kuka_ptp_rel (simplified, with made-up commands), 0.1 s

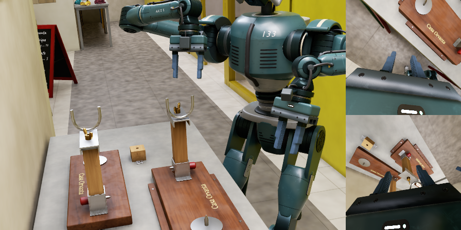R joints 113 39 -82 124 101 -90 65, 370 -89 1135, 28 12 -95, -38 93 0, 67. L joints 109 71 -108 122 81 -71 -138, 442 288 1006, 35 -6 -94, -17 -98 0, 40. Torso joints 408. Base. Camera 1373 740 1477, -70 -63 -34, -65 76 -6

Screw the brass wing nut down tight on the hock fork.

R: PTP_REL {A1 -0.18, A2 0.75, A3 0.35, A4 0.67, A5 0.27, A6 0.24, A7 -0.17}
R: GRIP(69.7)
L: PTP_REL {A1 0.05, A2 -0.01, A3 0.02, A4 0.11, A5 -0.02, A6 -0.07, A7 0.11}
